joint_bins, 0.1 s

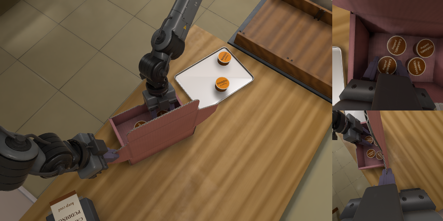R joints 36 37 -52 76 -66 -11 17, 476 -167 989, 1 49 -87, 100 -2 0, 2. L joints 19 17 -75 73 -2 -52 70, 390 38 828, 39 -5 -92, -13 -99 0, 50. Torso joints 757. Base. Camera 708 -153 1721, -34 22 -91, 49 87 2

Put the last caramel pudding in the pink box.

128 128 128 128 128 128 128 13 128 128 128 128 128 128 128 176 128 128 128 128
